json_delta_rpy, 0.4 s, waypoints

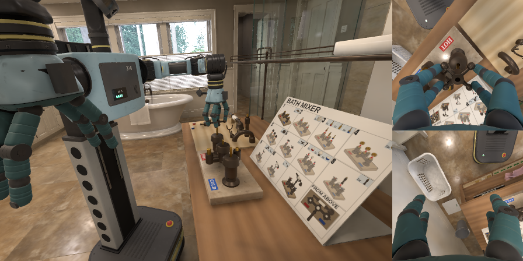R 345 -429 304, 0 0 -100, 0 100 0, 112, tips 19 -66 131, 19 66 131, -19 66 131, -19 -66 131. L 453 97 189, 1 0 -100, 36 93 0, 52, tips 18 35 131, 19 -34 131, -19 -34 131, -19 35 131. Base. Camera 586 -578 416, -30 89 -36, 95 29 -7

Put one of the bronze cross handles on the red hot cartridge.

{"left": {"position": {"x": -0.3, "y": 1.3, "z": -19.3}, "grip": 0.34, "thumb": {"thumb_x": 0.1, "thumb_y": -7.4, "thumb_z": -1.0}, "index": {"index_x": 0.0, "index_y": 12.8, "index_z": -2.1}, "middle": {"middle_x": 0.0, "middle_y": 12.4, "middle_z": -2.0}, "ring": {"ring_x": 0.0, "ring_y": -13.3, "ring_z": -2.0}}, "base": {"forward": -0.1, "left": -0.1, "turn_left": 0.0}}
